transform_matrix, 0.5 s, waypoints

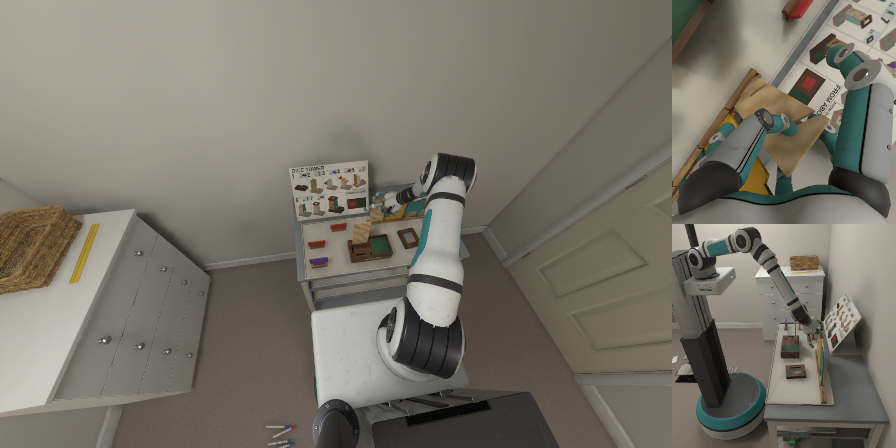R 701 -148 164, 39 46 -80, 92 -20 34, 47, tips 0 13 130, 76 -25 146, 24 33 149, -24 33 150, -76 -25 147. Base. Camera 15 174 1050, 57 -9 -82, -15 -99 0
matrix: 0.002 0.920 0.391 0.701 0.867 -0.197 0.458 -0.148 0.499 0.338 -0.798 0.164; gripper: 0.047; thumb: 0.000 0.013 0.130; index: 0.076 -0.025 0.146; middle: 0.024 0.033 0.149; ring: -0.024 0.033 0.150; little: -0.076 -0.025 0.147
base: 0.000 0.000 0.000

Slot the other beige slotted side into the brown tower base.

gripper: 0.019; thumb: 0.000 0.011 0.128; middle: 0.011 0.015 0.145; ring: -0.011 0.016 0.146; little: -0.076 -0.025 0.146
